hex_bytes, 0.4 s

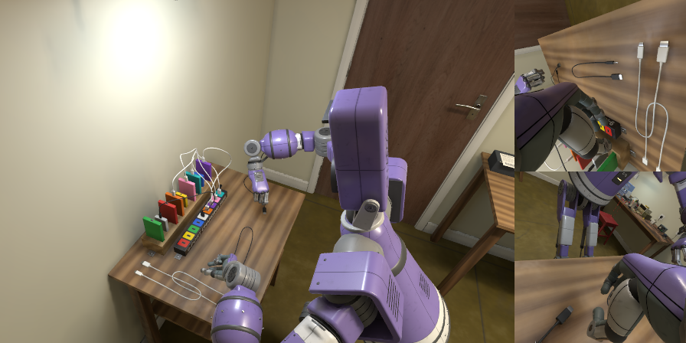R 93 965 910, 1 100 -4, 30 -4 -95, 13, tips 18 27 106, 18 67 108, 6 43 74, -10 40 66. L -79 908 548, -83 47 29, -52 -49 -70, 20, tips 15 -29 125, 24 -64 125, 6 -64 125, -10 -40 66. Base. Camera 1049, 5 66 75, 100 -8 0

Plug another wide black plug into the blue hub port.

85D8338BC80B836271DCB800800800800800800800800800800800800800800800800800800CAD800800800800800800800800800800800800800800800
